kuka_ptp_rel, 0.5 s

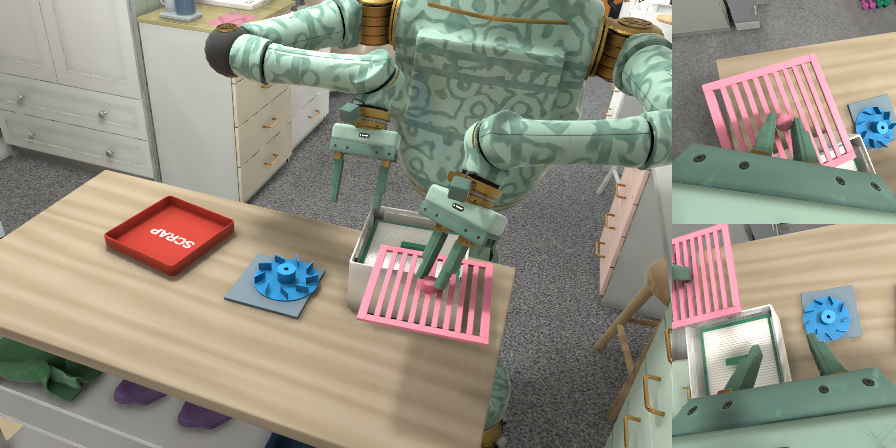R joints 88 47 -87 138 -163 109 51, 427 -133 166, 51 3 -86, 7 -100 1, 64. L joints 95 20 -93 92 -138 78 28, 576 31 159, 46 -24 -86, -46 -89 0, 22. Torso joints 312. Base. Camera 1261 97 693, -79 -25 -56, -32 95 3

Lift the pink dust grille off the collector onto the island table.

R: PTP_REL {A1 9.39, A2 -20.60, A3 -11.47, A4 -4.03, A5 1.09, A6 2.04, A7 18.11}
L: PTP_REL {A1 -8.30, A2 -3.75, A3 0.16, A4 -18.49, A5 2.98, A6 -11.67, A7 -9.01}
L: GRIP(19.0)
